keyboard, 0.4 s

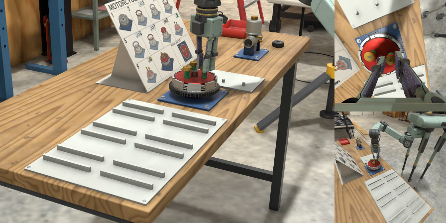R 122 521 1558, 0 100 0, 70 0 -72, 23. Base. Camera 626, 1 40 92, 100 -2 0

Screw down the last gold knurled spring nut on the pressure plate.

> e1 x23
